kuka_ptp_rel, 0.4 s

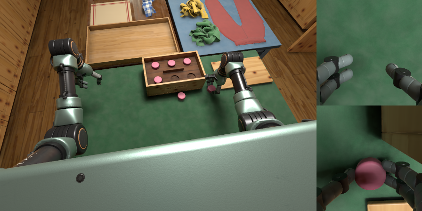R joints 19 20 68 21 -88 -8, 510 -385 29, 0 4 -100, 100 1 0, 36, tips 0 -27 146, 12 25 147, -12 27 147. L joints 27 3 81 3 -106 90, 564 257 144, 4 0 -100, 1 -100 0, 46, tips 0 32 146, 12 -31 147, -12 -31 146. Torso joints 807. Base. Camera 114 -10 769, 41 -6 -91, -15 -99 0

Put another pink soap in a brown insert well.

R: PTP_REL {A1 -0.40, A2 2.30, A3 8.50, A4 2.36, A5 -7.72, A6 2.62}
R: GRIP(20.9)
L: PTP_REL {A1 0.03, A2 -0.01, A3 -0.05, A4 -0.01, A5 0.02, A6 0.00}
L: GRIP(46.0)
